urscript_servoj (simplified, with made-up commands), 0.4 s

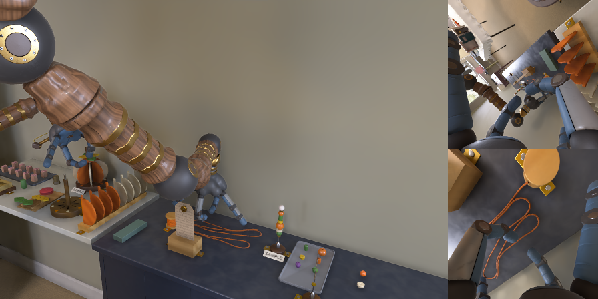R joints 18 41 -54 59 32 -87 20, 768 -152 35, -1 0 -100, 100 10 -1, 34, tips 0 -27 163, 146 0 157, 0 26 163, -146 0 157. L joints 87 35 -91 115 87 -91 -53, 510 173 265, -5 -78 -62, -16 62 -77, 18, tips 0 19 163, 146 0 157, 0 -19 163, -146 0 158. Torso joints 521. Base. Camera -229 -818 746, 80 49 -35, 53 -85 3
right: servoj([0.3226, 0.7163, -0.9360, 1.0318, 0.5625, -1.5254, 0.3450])
right: rq_move(211)
right: set_thumb([0.000, -0.027, 0.163])
right: set_index([0.146, 0.000, 0.157])
right: set_middle([0.000, 0.026, 0.163])
right: set_ring([-0.146, 0.000, 0.157])
left: servoj([1.5204, 0.6193, -1.5873, 2.0148, 1.5198, -1.5906, -0.9326])
left: rq_move(232)
left: set_thumb([0.000, 0.019, 0.163])
left: set_index([0.146, 0.000, 0.157])
left: set_middle([0.000, -0.019, 0.163])
left: set_ring([-0.146, 0.000, 0.158])
set_torso([0.521])
set_base([0.000, 0.000, 0.0000])

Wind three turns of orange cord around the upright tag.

right: servoj([0.3168, 0.7138, -0.9372, 1.0121, 0.5555, -1.4969, 0.3377])
right: set_index([0.146, -0.001, 0.158])
right: set_middle([0.000, 0.027, 0.163])
left: servoj([1.5197, 0.6192, -1.5868, 2.0136, 1.5205, -1.5907, -0.9333])
left: set_ring([-0.147, 0.000, 0.157])
set_base([0.000, 0.000, -0.0002])
